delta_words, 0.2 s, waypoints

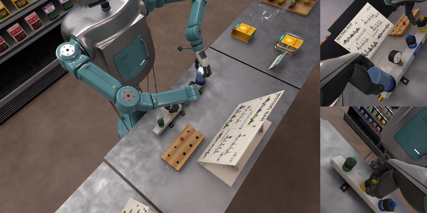R -26 957 568, 0 100 -1, -84 1 53, 26, tips 15 26 124, 21 67 125, 4 67 125. L 151 921 779, 0 100 0, -55 0 83, 49, tips 16 -13 124, 21 -77 125, 4 -77 125. Base. Camera 1049, -8 85 52, 100 9 0

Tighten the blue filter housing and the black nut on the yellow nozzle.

R right 0 cw 39 close 14t501506499i500495499m500500499 L right 0 cw 35 close 15t500489499i500508499m500504499 B499500500
